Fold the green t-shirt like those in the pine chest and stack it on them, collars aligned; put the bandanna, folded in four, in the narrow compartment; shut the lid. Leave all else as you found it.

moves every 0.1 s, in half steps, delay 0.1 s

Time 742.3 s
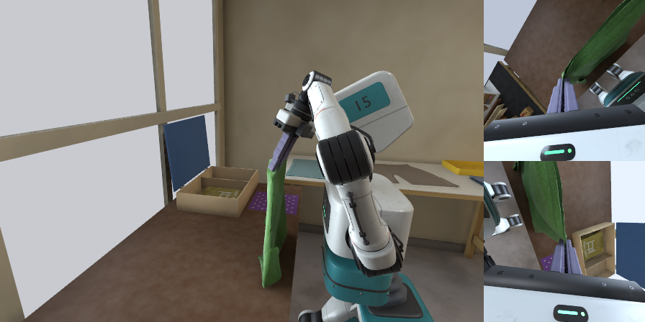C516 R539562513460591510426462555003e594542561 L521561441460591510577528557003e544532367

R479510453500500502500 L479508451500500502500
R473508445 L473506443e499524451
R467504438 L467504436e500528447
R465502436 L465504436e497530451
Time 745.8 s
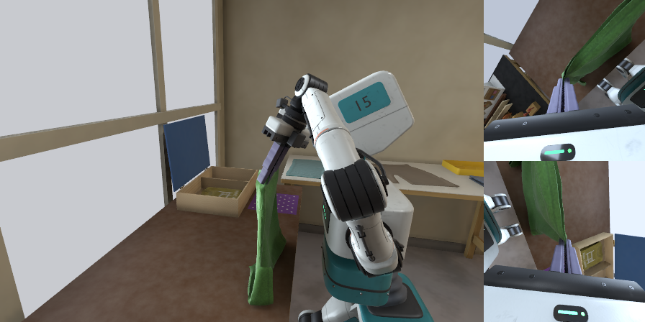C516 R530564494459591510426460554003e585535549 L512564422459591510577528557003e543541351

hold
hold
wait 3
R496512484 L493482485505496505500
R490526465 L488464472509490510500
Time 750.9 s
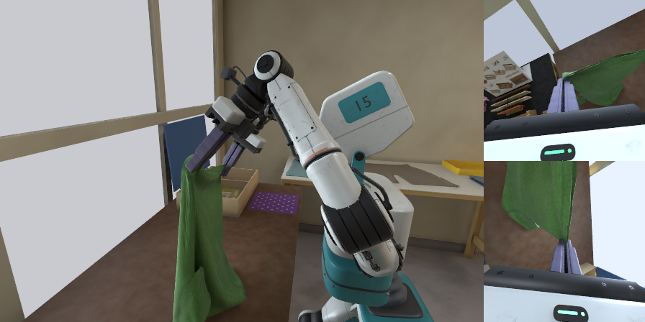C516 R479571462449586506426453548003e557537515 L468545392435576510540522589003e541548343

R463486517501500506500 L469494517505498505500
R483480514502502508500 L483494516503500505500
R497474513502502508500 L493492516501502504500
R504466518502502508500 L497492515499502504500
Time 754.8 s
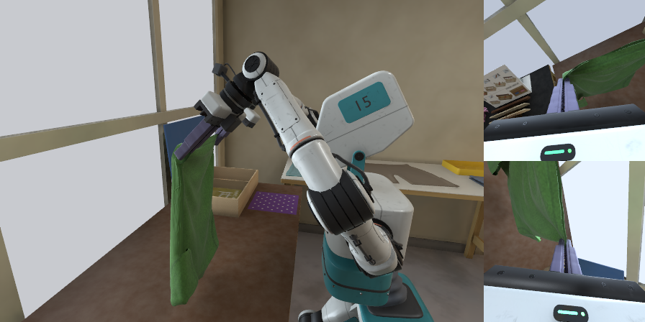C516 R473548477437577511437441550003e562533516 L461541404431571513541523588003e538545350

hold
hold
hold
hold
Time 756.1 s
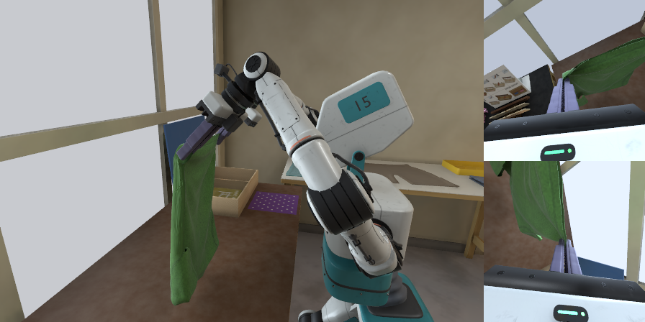C516 R478546479437577511436441550003e565531519 L464541406432572514544524587003e538544350

R556484528503502497500 L543498529492508494500
R555486525503502495500 L541502526492508494500
R555488525 L541500526492510494500
R553488525501500496500 L543500527494510493500e511484512
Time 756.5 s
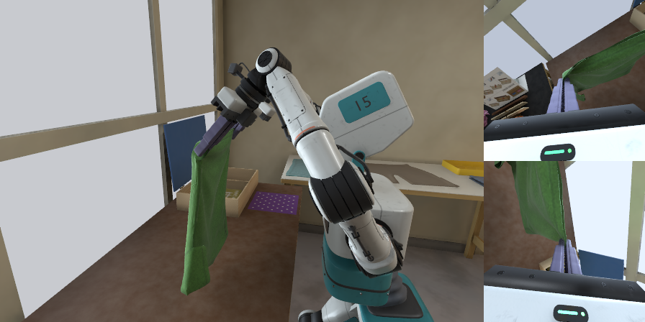C516 R488543484439578513436442550003e570530524 L472541412436575514550527582003e539542353

R553490525503500495500 L543500527494508493500
R552494523503502495500 L545500525493508495500
R550496523503502495500 L545502525493508495500
R551500525501502496500 L547502526495508495500
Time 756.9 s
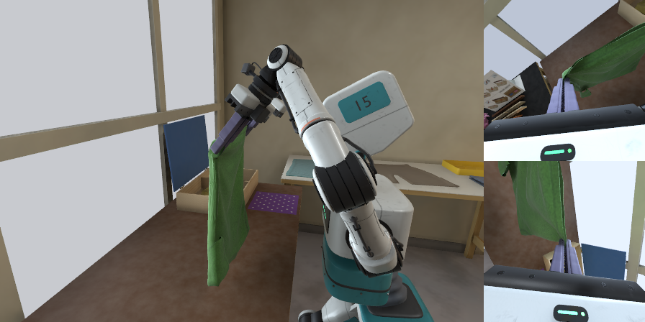C516 R500541490441580515434443549003e577528530 L482541418440579514556529577003e541539355

R553502527499502496500 L549502526494508493500
R555502526499500494500 L551500527495508495500
R558500528499500494500e535502527 L554500529495506495500
R555500526497502495500e535502527 L556502528495506495500
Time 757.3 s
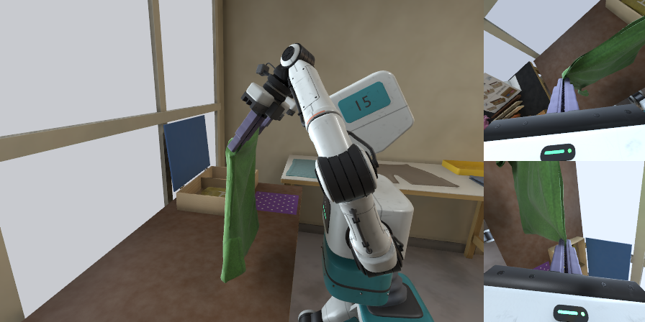C516 R512542496444581514433445550003e583529537 L493541424444582514562530573003e542536359

R556502528497502495500e531506528 L556502528495506495500
R553502527499502494500 L555502526495506495500
R553502525499502494500 L553502525495506495500
R548502524499502494500 L550502522495506495500
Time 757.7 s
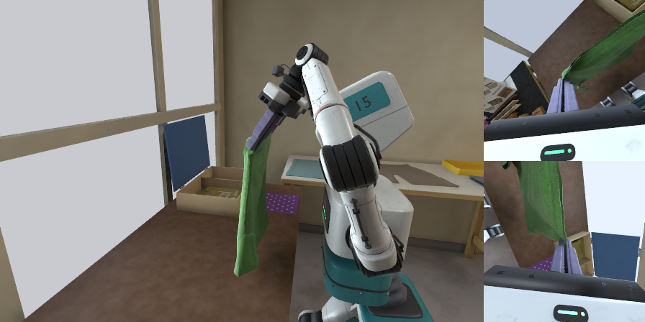C516 R524542502447584514432448552003e590530544 L506542430447584513566530569003e545533363

R544502521499500494500 L546504522495506495500e516486515
R539502518499500494500 L541502517495508495500
R534502515497502495500 L536502514495506497500
R529504512 L529504512497504497500
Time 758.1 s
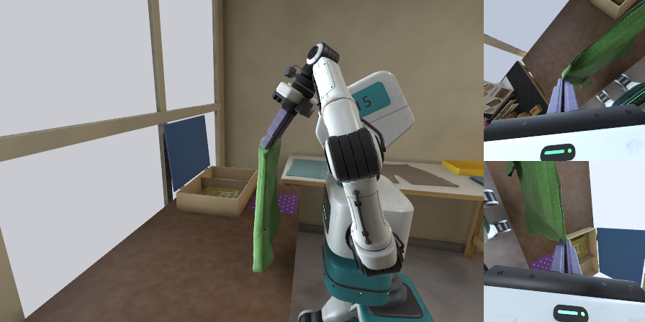C516 R533543506450586513430452553003e595532548 L515542434451586512570531564003e548530366

R525504509499500496500e520502508 L525504511
R522504507e521500503 L522504507500500498500
R520504506e518502506 L520504506500500498500
R516506507500500498500e513504505 L516506507
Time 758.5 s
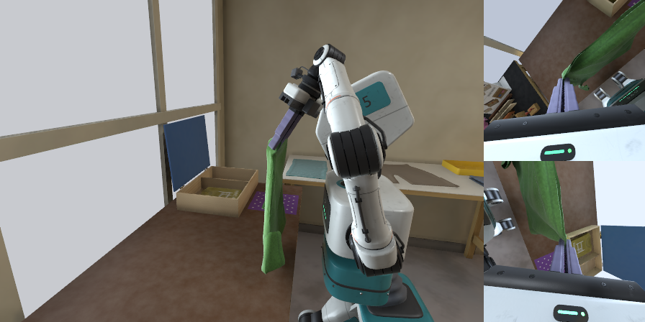C516 R539544509452587512429454553003e600533551 L521543437452587512571530563003e549529368

R513506505e511502504 L512506506
L506504501
R502500500
L500500500500500498500
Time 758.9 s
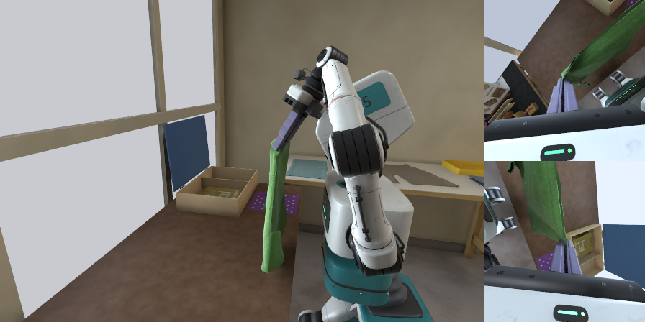C516 R541544509453587512429454554003e601533552 L523544437452587512571530563003e550529368

hold
hold
hold
hold
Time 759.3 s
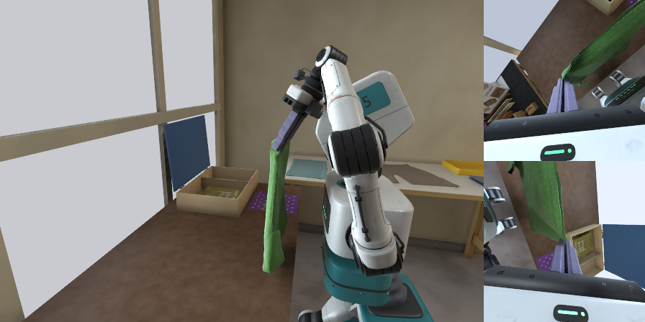C516 R541544509453587512429454554003e601533551 L523544437453588511572530563003e550528369

hold
hold
hold
hold
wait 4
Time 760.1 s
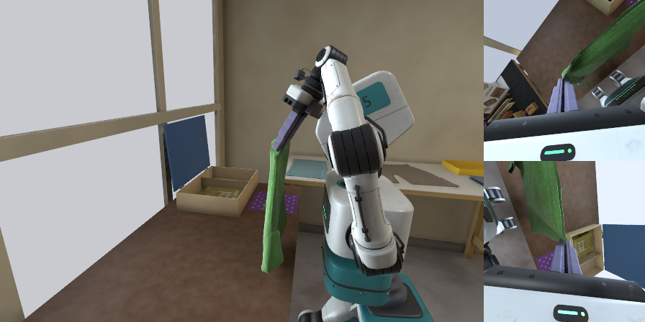C516 R541544509453587512429454554003e601533551 L523544437453588511572530563003e550528369

hold
hold
hold
hold
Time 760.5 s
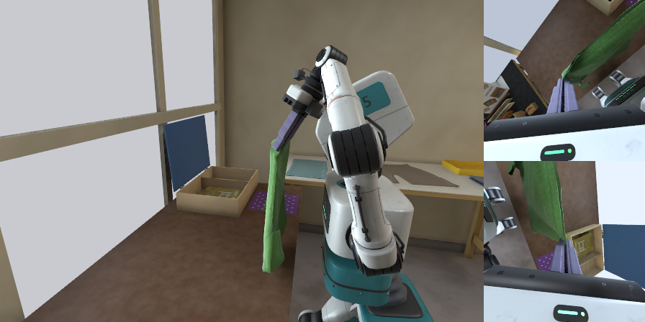C516 R541544509453587512429454554003e601533551 L523544437453588511572530563003e550528369

hold
hold
hold
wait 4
R486520518 L486518518500500502500
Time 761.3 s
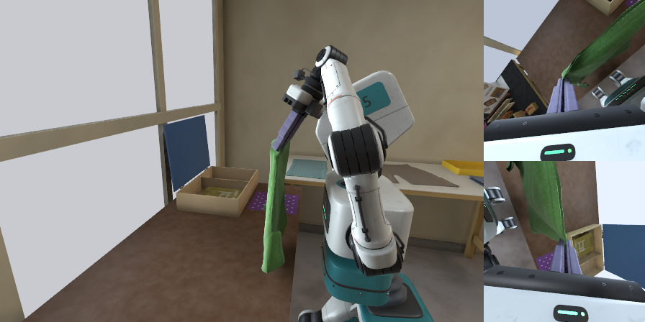C516 R541544509453587512429454554003e601533551 L523544437453588511572530563003e550528369

R469538536500500502500 L469536534
R460542540 L459542538500500502500
R462536531500500502500 L460538532
R460530521 L460530523e483506508
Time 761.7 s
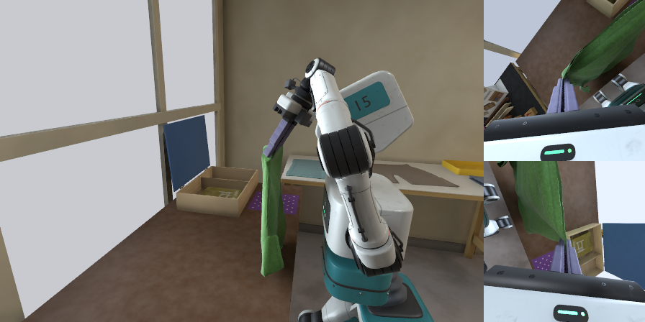C516 R534552516452587512429454554003e600538557 L516551444452587511571531563003e546530370

R457526520502498500500 L457526520502500502500
R455524518 L453524517502498502500
R453522517 L452524515
R453520517500498502500e487508505 L455522516500498500500
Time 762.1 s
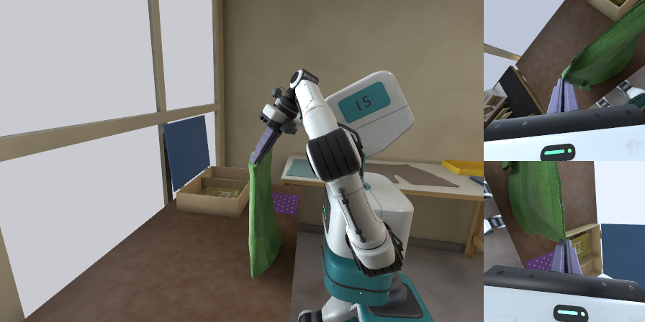C516 R523558520452587513429453553003e594542561 L505558448452587512570530564003e540532373

R454520514500496502500 L456520516502498500500
R460520513 L460518513
R463520510502498500500 L461520509502498500500
R466520502 L466520502
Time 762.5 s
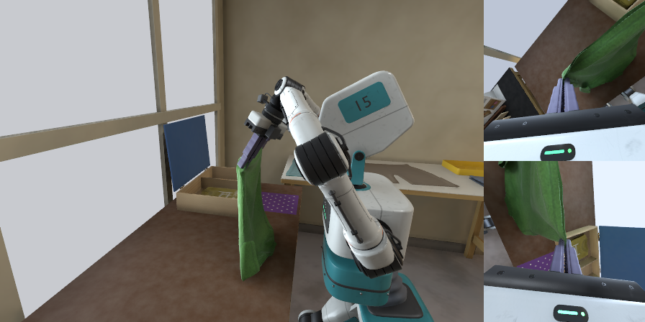C516 R515562523452587512428453551003e592543562 L497562451452587512570529565003e536534375

R470522493502498502500 L468522493502498502500
R469522480 L469522480502496502500e494510475
R468522468502498502500 L468522468502496502500
R466520460 L468520460502498502500
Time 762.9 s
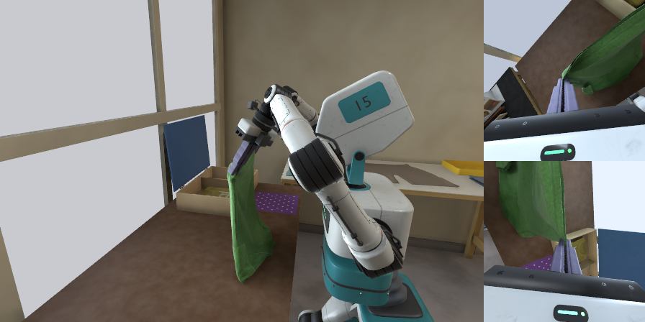C516 R508567520451586513428452550003e588543561 L489567448451586512568529568003e533537373

R465520455500496500500 L467522454502498502500
R465520455500496500500 L465520455502496502500
R465520453500498502500e473486469 L465518455
R464516449502498502500e471484463 L462516449502496500500
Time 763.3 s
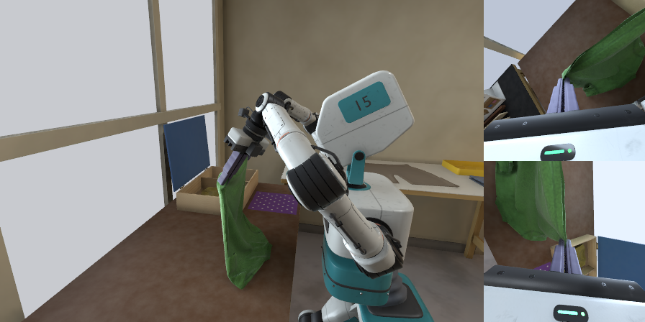C516 R500572511451586513427451548003e581541555 L482572439450586513566528569003e532542363

R461514445502496502500e464486459 L461514443504494501500
R458514440 L458514440504492501500
R458514440500496502500 L458514440502494500500
R458514450503496503500 L458514450502494502500
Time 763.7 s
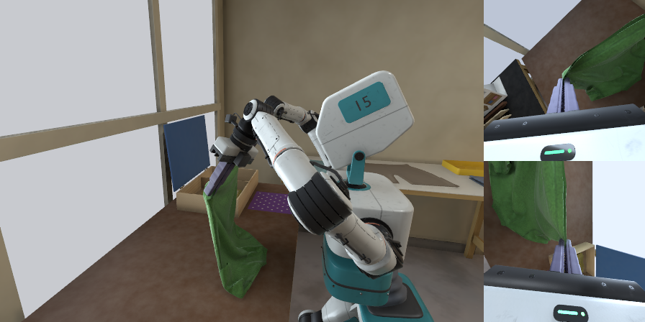C516 R490576496450586513426450545003e570537543 L472575424449585513563526573003e531549352

R459516464 L459516464504492501500e501516479
R461522482500498502500 L461520482
R462526496 L462522496502496502500
R462530503500496502500 L462530503
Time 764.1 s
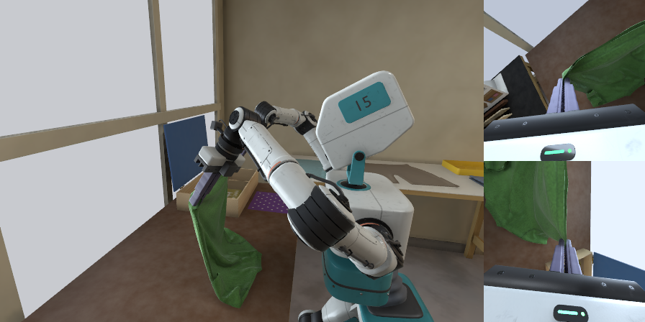C516 R482580491449585513426448544003e565538538 L464579419449585513560525576003e530552349

R460534505 L460534503502498502500
R456538506502498502500 L458538505502496502500
R455542508 L456544506502496502500
R455546510502498502500 L453548509502498502500
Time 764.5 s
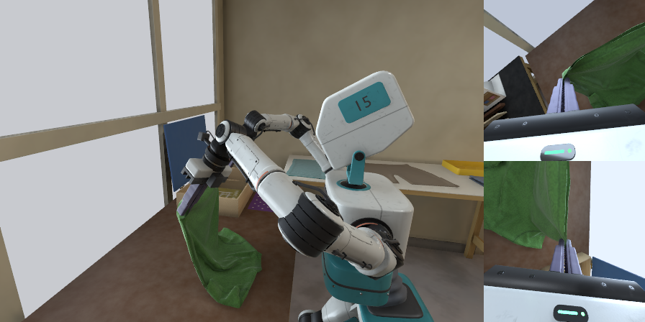C516 R472589492448584514426448542003e558543537 L454588420448584513558524578003e526556351

R455546510e479516497 L455544510502498502500
R471528507 L471528509
R492508502500498500500
hold
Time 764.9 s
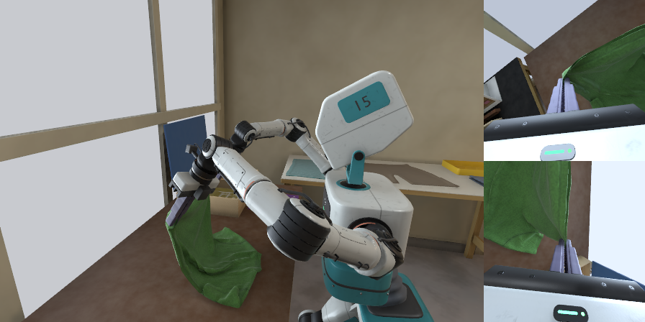C516 R465595494448584514426447541003e555545537 L447595422447584513557524579003e523559352

hold
hold
hold
hold
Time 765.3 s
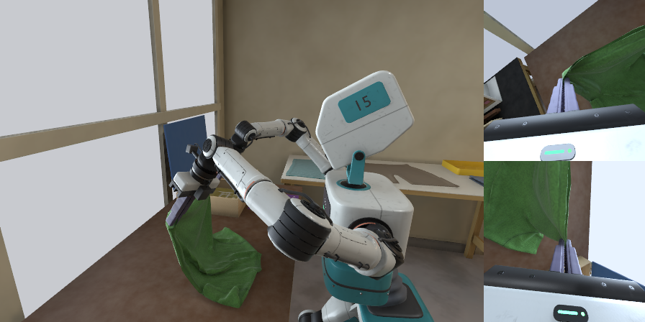C516 R466595494447584513425447540003e555545537 L447595422447584513557524579003e523559352

hold
hold
hold
R503500503 L501500504 B501500502
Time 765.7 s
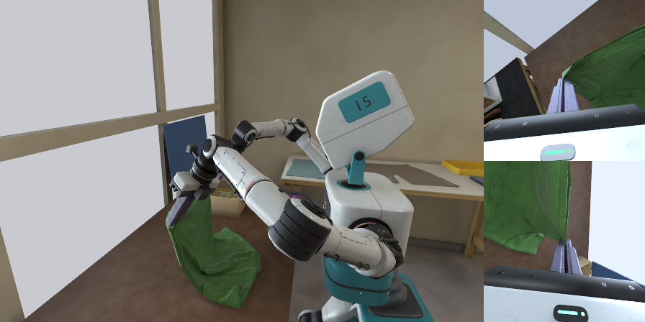C516 R466595494447584513425447540003e555545537 L447595422447584513557524579003e523559352

R506500507500502500500 L503500505 B502500505
R510500506 L506500507500502500500 B503500508
R514500507500502500500 L509500510 B504500511
R517500513500504500500 L510500516500504500500 B506500514
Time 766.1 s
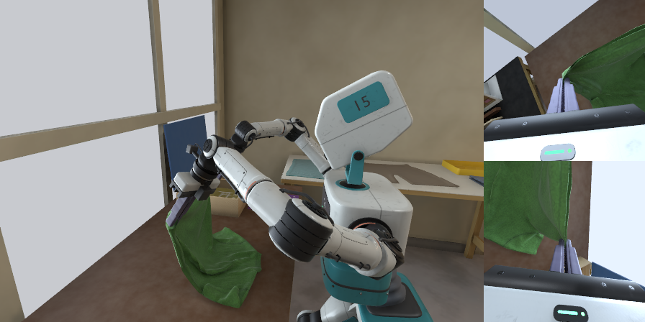C516 R466595493447584513425447540003e554545537 L448595420447584512556524579003e523559352

R520500518500504500500 L509500521500504500500 B507500517
R521500522500504500500 L510500524500506500500 B507500519
R526500525502506500500 L511500530502506500500e499490513 B508500520
R529500530502508500500 L512500534502506500500 B509500521
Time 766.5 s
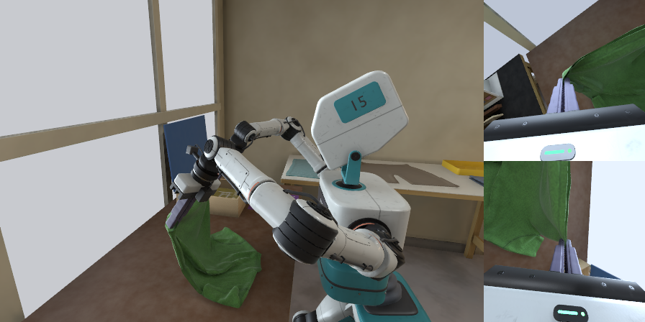C516 R465595490447584512425447538003e550544539 L449595418447584512555524580003e525558350

R528500535500508498500 L510500537500508500500 B509500522
R530500534500508498500 L509500539500508500500 B508501522
R530500534500508500500 L509500541500508500500 B508501521
R529500537500508500500 L509500541500508500500 B508500519
